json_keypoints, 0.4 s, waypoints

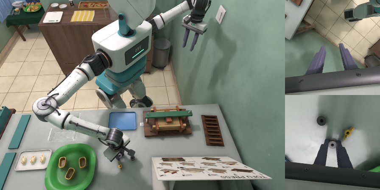R 391 -438 812, 0 -1 -100, -1 -100 1, 23. L 340 240 1111, 0 0 -100, -100 2 0, 41. Base. Camera 635 -567 1712, -37 47 -80, 77 64 2
{"right": {"points": [391.6, -437.0, 932.2, 391.7, -416.5, 812.0, 391.2, -459.0, 812.3]}, "left": {"points": [340.1, 239.5, 1231.2, 309.6, 240.2, 1111.2, 370.7, 239.0, 1111.2]}, "base": [0.0, 0.0, 0.000]}

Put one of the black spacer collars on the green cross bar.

{"right": {"points": [392.7, -402.9, 1002.6, 392.9, -393.5, 882.6, 392.6, -413.7, 882.7]}, "left": {"points": [340.1, 239.3, 1231.2, 309.6, 240.1, 1111.2, 370.7, 238.9, 1111.2]}}
